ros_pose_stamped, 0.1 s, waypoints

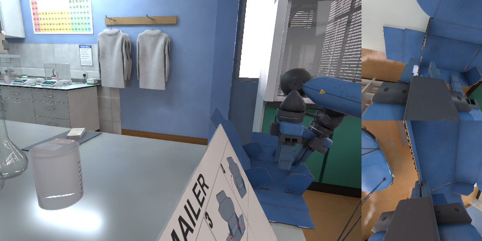R 379 -26 841, 37 0 -93, 93 0 37, 7. L 459 121 902, 0 1 -100, 0 -100 -1, 40. Base. Camera 609 737 1167, 24 -93 -26, -97 -25 3
right_pose: {position: {x: 0.3792, y: -0.0259, z: 0.8414}, orientation: {x: 0.693, y: 0.696, z: 0.131, w: 0.132}}
right_gripper: {position: 0.0068}
left_pose: {position: {x: 0.4592, y: 0.1214, z: 0.9022}, orientation: {x: -1.000, y: -0.002, z: 0.001, w: 0.003}}
left_gripper: {position: 0.0404}
base: {forward: 0.0000, left: 0.0000, turn_left: 0.000}

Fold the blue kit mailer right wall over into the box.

right_pose: {position: {x: 0.3798, y: -0.0247, z: 0.8413}, orientation: {x: 0.690, y: 0.699, z: 0.132, w: 0.131}}
right_gripper: {position: 0.0004}
left_pose: {position: {x: 0.4595, y: 0.1213, z: 0.8893}, orientation: {x: -1.000, y: -0.003, z: 0.001, w: 0.002}}
base: {forward: 0.0001, left: 0.0001, turn_left: 0.000}
